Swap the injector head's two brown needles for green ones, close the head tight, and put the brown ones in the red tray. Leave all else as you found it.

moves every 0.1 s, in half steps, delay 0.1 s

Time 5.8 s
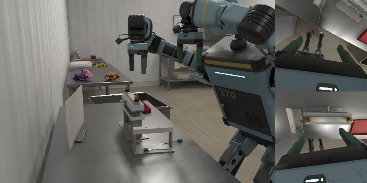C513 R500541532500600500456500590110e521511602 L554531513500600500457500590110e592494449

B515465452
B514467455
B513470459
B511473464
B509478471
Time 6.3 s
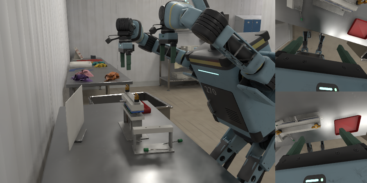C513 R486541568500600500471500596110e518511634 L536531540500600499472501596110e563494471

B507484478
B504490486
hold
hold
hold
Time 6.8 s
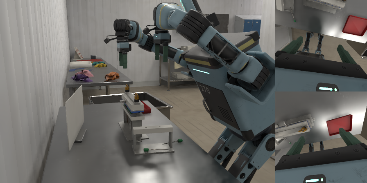C513 R484541578500600500475500597110e519511643 L533531548500600499476501597110e556494478

hold
hold
hold
hold
hold
E508508
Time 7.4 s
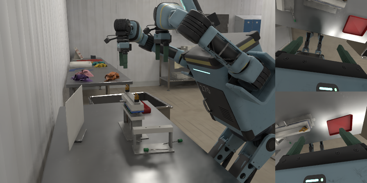C513 R484541578500600500475500597110e519511643 L533531548500600500476500597110e557494478

E528530
E553556
E566570
E558562
hold
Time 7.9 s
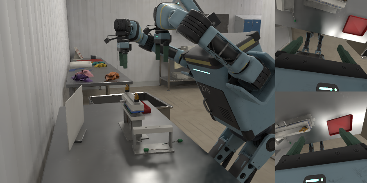C513 R484541578500600500475500597110e519511643 L533531548500600500476500597110e556494478

hold
hold
hold
hold
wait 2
R500518480500500500460 L485510485500500500460
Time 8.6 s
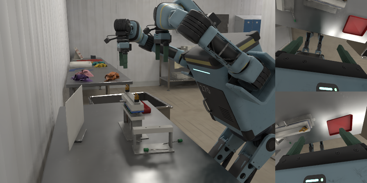C513 R484541578500600500475500597110e519511643 L533531548500600500476500597110e556494478

R500536456500500500460 L467522465500500500460
R498554436500500500460 L449534445500500500460
R496558429500500500460 L438540434500500500463
R499552440500500500471 L434544430
R500538454 L434546430e496536457
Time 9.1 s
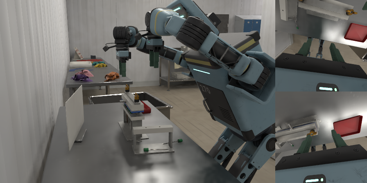C513 R484553563500600500475500597050e514515632 L519540534501600500476501597050e554502468

R500520474 L432546430500498502500e500532460
R501506492 L434544432e499532466
L434544432e497534472
L434546432500500500500e496532478
L443538441e498528482
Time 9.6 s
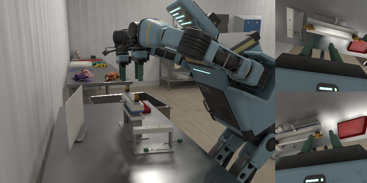C513 R484556560500600500475500597050e513516630 L502553515500600500476500597050e553511460

L454530452
R500500500 L474516474
hold
hold
hold
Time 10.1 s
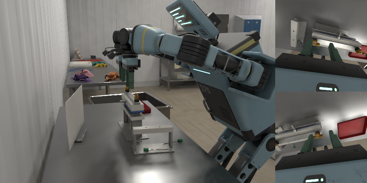C513 R484556560500600500475500597050e513516630 L496557509500600500476500597050e552514458

R498514502 L502516500500498502500
R496528502 L504534500
R498534502 L504540498
R500532500500500502500 L502530498
R511520491 L513518491
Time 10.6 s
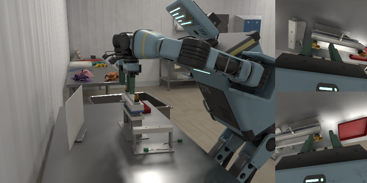C513 R483563560500600500475500597050e513519631 L496564508500600500475500597050e552518456

R526506484e501494494 L523506486
R533498487e504490502 L533500489
R536498499e505492512 L536498497
R535498513 L535498511
R532498523 L532498523
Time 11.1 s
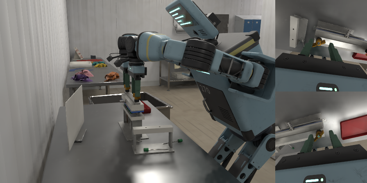C513 R491563559499600500476500597050e513518633 L504565507499600500475500597050e556518451

R517498538 L519500538
R500500546 L500500548
R476500544 L478500544
R459500532 L459500532e480496540
R449500507 L451500508
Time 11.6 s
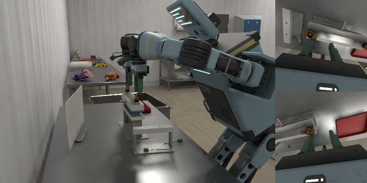C513 R489563568499600500475500597050e515519640 L502565517500600500475500597050e552517458

R454500480 L453500482
R471502459 L469500459
R494500449 L492500449
R520500456 L520500456
R539498467500500500500e501490488 L539500467
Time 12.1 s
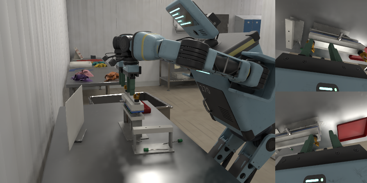C513 R484563560500600500475500597049e513520631 L498565509500600500475500597050e553518455

R549498492e505490510 L547500492
R549498518e509492533 L547498516
R531498539 L531498539
R508498549 L507498551
R480500544 L480500544
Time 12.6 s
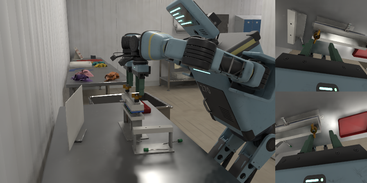C513 R493563564499600500475500597050e515518638 L506565513499600499475500597051e554516454

R461502535 L461500533
R451502510 L451500508
R451500484 L453500484
R469500461 L469500461
R492500449 L490500451
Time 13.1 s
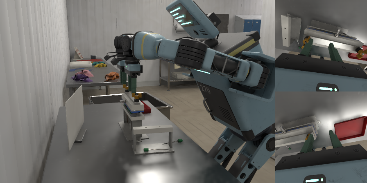C513 R483563565500600500475500597049e513520635 L496564513500600500475500597050e551518459

R518500455 L516500455e524496460
R537500467e501490486 L535500465e528490456
R549498490 L547500488500500500500
R549498514 L549500514
R533498537 L533500537
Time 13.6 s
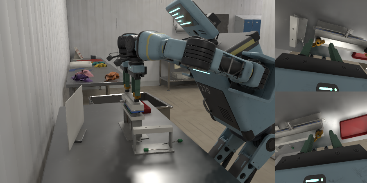C513 R492563560499600500475499597050e513518633 L505565508499600500475500597050e556517451

R510498549 L510498549
R482500545 L484498547
R461502535 L463498535
R451502512 L451500510
R451502486 L453500486
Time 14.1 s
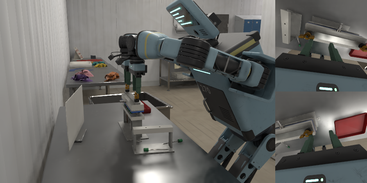C513 R487562569500600500475500597050e515520639 L500564517500600500475500597050e551517460

R467500463 L467500463
R490500451e492492455 L488502451
R518498453e497488468 L516500453
R535498465 L535500463
R547500488 L547500486
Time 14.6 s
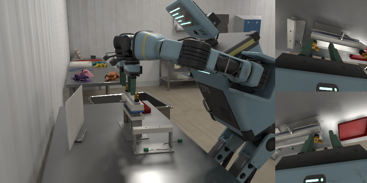C513 R486562559500600500475500597049e513518630 L499564507499600500475499597050e554518453

R549500512 L549500512
R535498537 L535498537e499488508
R512498549 L512498549e487486529
R484500547 L486500547
R463500535 L465500535
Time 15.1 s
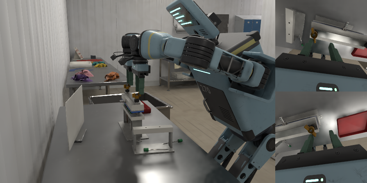C513 R492562566500600500475500597050e515519640 L505564515499600500475500597050e554516455

R451500512 L453500512
R451500488 L451500488
R467502465 L465500465
R488502453 L486500451
R514500453e497486466 L512500453
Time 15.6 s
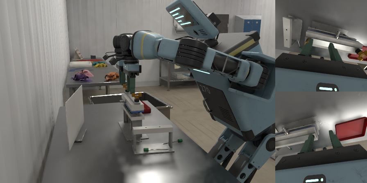C513 R483562563500600500475500597049e513520633 L496564511500600500475500597049e552517458

R533498463e500490482 L533500463
R547498486e503492506 L547500486
R549500508 L549500508
R536498525 L536498527
R516500526 L516500528
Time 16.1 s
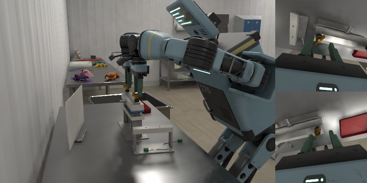C513 R493562561499600500475500597050e514518634 L506564509499600500475499597050e556516451

R500502504 L500502504
R490504477 L490504475
R483512464 L483512462
R481518470 L481520470
R485518485 L485518485
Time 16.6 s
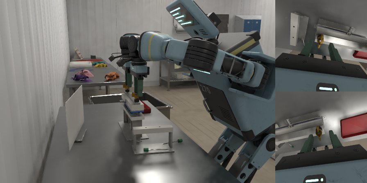C513 R491564557500600500475500597050e513519630 L504566505500600500475500597050e556518449

R494512497 L492510495
L500504500
hold
hold
hold
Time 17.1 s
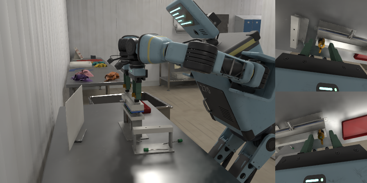C513 R490566556500600500475500597050e512520630 L503568505499600500475500597050e556519449

R500500500500500500460 L500500500500500500460
R500500500500500500460 L500500500500500500460
R500500500500500500460 L500500500500500500460
R500500500500500500466 L500500500500500500467
hold
hold
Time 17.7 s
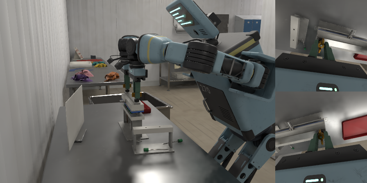C513 R490566556500600500475500597019e512520630 L503568505499600500475500597019e556519449

hold
R500498500 L500498500
R500496500 L500496500
R500492500 L500492500
R500490500 L500490500
R500480500 L500480500
R500472504 L504472500
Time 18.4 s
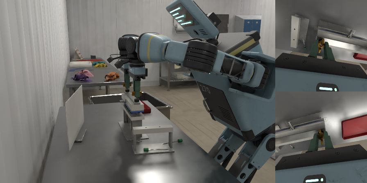C513 R490563556500600500475500597019e513519629 L503565505500600500475500597019e556518450

R494464528 L528464506e514472495
R489468555 L555468515
R487482583 L578482523
R483502595e521506578 L588506526500502498500
R482534587 L578540523
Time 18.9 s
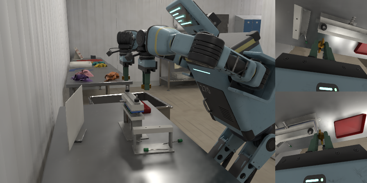C513 R487558573500600500475500597019e516518642 L518560509499600500475500597019e561513446

R486564567 L557570517
R492590539 L530592507
R497598516 L510598501500500498500e491542493
R500604504 L502604500e488546495
R502604500 L500602500e488548497
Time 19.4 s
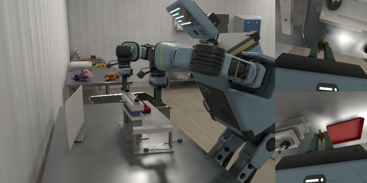C513 R485581582500600500475500597019e517529652 L526583511500600500476500597019e560524442

R502602500e498526502 L498600500e488550499
R502606500e496544500 L498602500e488552501
R500598500e496550498 L498598500e488550505
R502596500e496548498 L500592500e492548503
R500568500e498530498 L500566500
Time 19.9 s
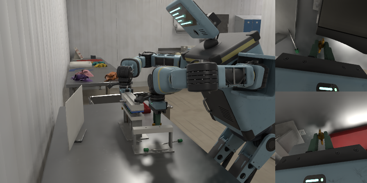C513 R485608582500600500476500597019e516541652 L526610511500600500476500597019e557537443

R500542500 L500540500
R500518500 L500518500
hold
L500502500
hold
R500502500500500500519 L500502500500500500519
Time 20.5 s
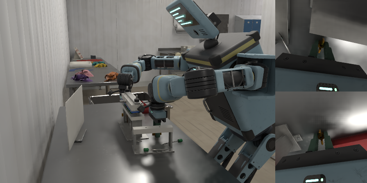C513 R485614582500600500476500597019e516543651 L526615511500600500476500597019e556540444

hold
hold
hold
R500496500 L500496498
R500476500 L500476498
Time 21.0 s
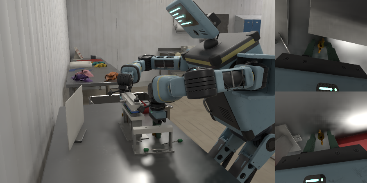C513 R485614582500600500476500597038e516543651 L526615511500600500476500597038e556540444

R500448500 L500452500
R500422500 L500426502
R498408500 L502410500
R498400498e506452505 L502400500
R500398498e504450500 L502400500
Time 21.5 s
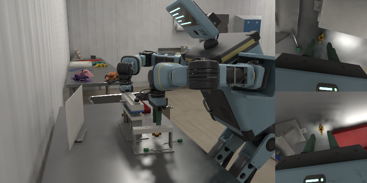C513 R485593582499600500475500597038e517534653 L526595511500600500476500597038e558530442

R500398500e504454496 L500400500e512446501
R498400500e505458494 L500402500e512446505
R499400492e503456486 L496402500e511448507
R504406480e500458476 L488408497e507456511
R508422455e492458455 L463420491
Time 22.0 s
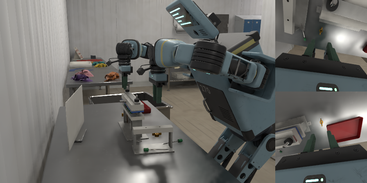C513 R485566580500600500475500597038e518522650 L525569511500600500476500597038e562517443

R512448429 L437440482
R516476409 L416470474
R516496405 L410492474
R513528425 L429528482
R508550453 L455552488e485522509
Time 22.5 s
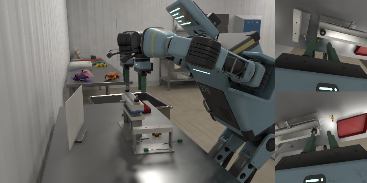C513 R489561559500600500475499597038e513518632 L506563505501600500476500597038e557517449

R504552478 L478554494
R503540494 L492540499
R502524500 L500524500
L500508500
hold
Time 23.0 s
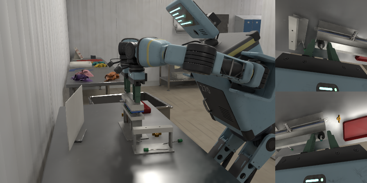C513 R490570556500600500475500597038e512522630 L503572505500600500476500597038e556521449

hold
R500500502500500500462 L500500500500500500462
hold
R500500500
hold
hold
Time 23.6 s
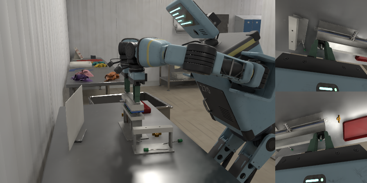C513 R490570556500600500475500597021e512522630 L503572505500600500476500597021e556521449

hold
R500498500 L500498500
R500494500 L500494500
R500486500 L500486500
R500478500 L502478500
R500466500 L502466500
R500450498 L500452500
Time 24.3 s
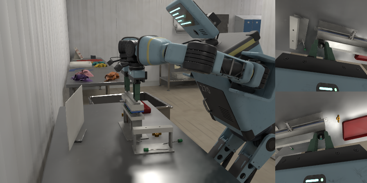C513 R490566556500600500475500597021e512520630 L503568505500600500476500597021e556519450

R491450515e509474507 L516450503
R472462544e512480527 L545462512
R456482570 L572480521
R444494585 L588492526e526480476
R442516587 L594506526
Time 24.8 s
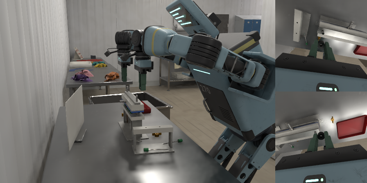C513 R483557567500600500475500597021e515517637 L514559508500600500476500597021e561513446

R449538582 L596518525
R460566563500500500500 L586538522
R475590538 L569562518500498500500
R488604517 L545582512e497526490
R497608506 L524592506e491536493
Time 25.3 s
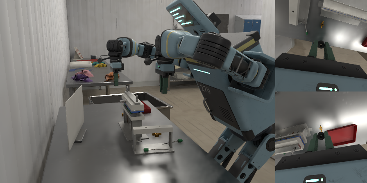C513 R472573583500600500475500597021e515528647 L536569514499600500475500597021e563516442

R500608500 L508598503e486544495
R502610500 L502600500
R502608500 L500600500
R500604500e496540496 L500600500
R500586498 L498596500
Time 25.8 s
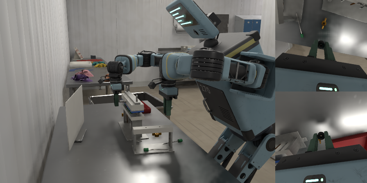C513 R472603584500600500476500597021e514540648 L538595514500600500475500597021e559530442

R500558500 L498590500
R502534500 L500576500e491540505
L500552500e496526502
R500502500 L500528500e498512502
hold
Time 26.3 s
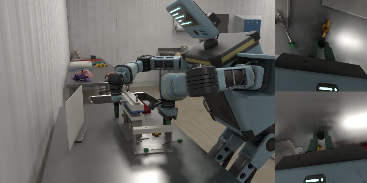C513 R472614584500600500476500597021e514544647 L538615514499600500475500597021e557539443

hold
hold
L500500500
hold
hold
hold
R500500500
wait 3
R500500500500500500523 L500500500500500500523
hold
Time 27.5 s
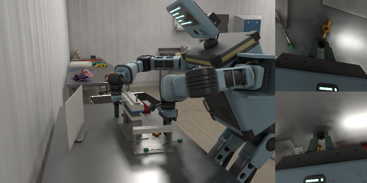C513 R472614584500600500476500597021e514544647 L538615514499600500475500597021e557539443

hold
hold
R500492500500502500500 L500494500500498500500
R500464500500512500500 L500472500500492500500
R498432500500522500500 L500448500500482500500
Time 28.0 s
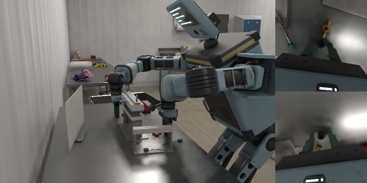C513 R472612584500600500477500597044e514543647 L538614514499600500474500596044e557538443

R500412500500530500500 L500432498500472500500
R500406500500534500500 L500428500500466500500
R498402500500536500500 L500426500500464498500e508454499
R498402498500536500500 L500426500500464498500
R500402498500538500500 L498424498500462500500
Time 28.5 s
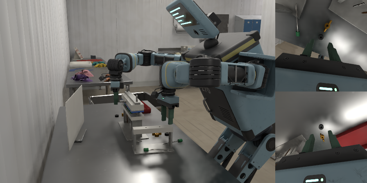C513 R472588584500600499507501600044e515532648 L538595514500600500448500585044e560527441

R502406496500536500500 L499426494500464500500
R505414486500536500500e502454482 L493432485500464500500
R510426475500536500500e500456476 L486442475500464500500
R516442461500536500500e497462468 L481456466500462500500
R521458450500536500500 L479468464500462500500
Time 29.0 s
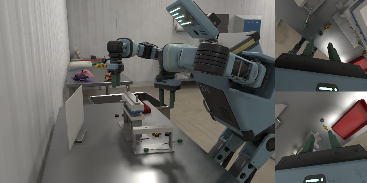C513 R474565580499600499540501592044e515521643 L535577510499600500422500562044e565518439

R528476438500536500500 L478480458500464498500
R533486427500536500500 L474484454500464500500
R538494417500536500500 L469490445500464500500e526496478
R540498413500536500500 L465494439500464500500e526498478
R540500411500536500500 L461494436500464500500e524504478
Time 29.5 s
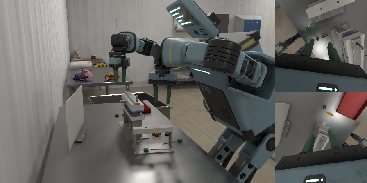C513 R482560561499600500568500573044e513516629 L529573497500600500405500532044e572517433

R538500411500536500500 L462492434500464500500e522504482
R538500413500536500500 L464492435500462500500
R537500419498536500500 L463492437500462502500
R530502436498534500500e507486448 L463494437500464502500
R522510454500530500500 L463494437500464500500
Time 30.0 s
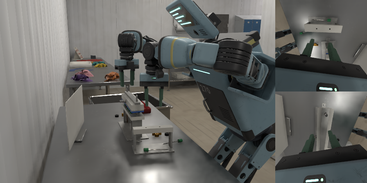C513 R493560538500600500588500547044e514513611 L519571480500600500400500498044e577519429

R515532465500528500500 L467494443500466500500
R513556471498524500500 L474494452498472500500
R507558485498518500500 L484498473498486500500
R502544496500512500500
R500524500 L500500502
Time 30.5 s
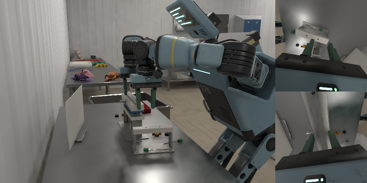C513 R496571531500600500596500526044e513517606 L512570468500600500403500475044e577519428

L502498502500500500500
L500500500
hold
hold
R500500502500500500460 L500500500500500500528
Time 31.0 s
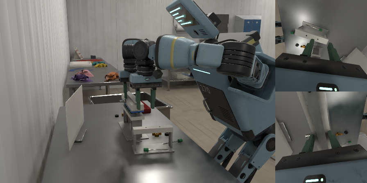C513 R496573531500600500597500525044e513518606 L512570468500600500403500475044e577519428

R502498500500500500460
R502498500500500502460
R502498500
R500498500500498500500
hold
hold
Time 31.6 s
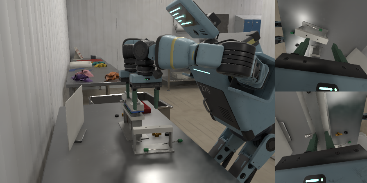C513 R497572531500600500597500526024e513517606 L512570468500600500403500475072e577519428

R500496500
R500488500
R500470500
R500452500 L500500504
R500440498 L496500526
R496436504 L487500551
